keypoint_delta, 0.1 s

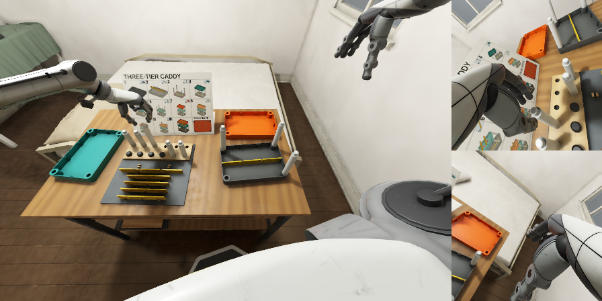R 323 184 432, 0 100 0, 1 0 100, 104, tips 9 -10 133, 25 112 135, 6 113 135, -11 113 131. L -346 442 503, 0 100 0, -86 0 -52, 34, tips 14 -25 134, 26 -76 135, 7 -76 135, -11 -44 71. Base. Head -17 52. Camera 628, 0 79 62, 100 0 0

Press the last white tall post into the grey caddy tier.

R500500500i500500500m500500500r500500500 L501531501495499498502500503t500500500i500499500m500500500r500501500 B500500500
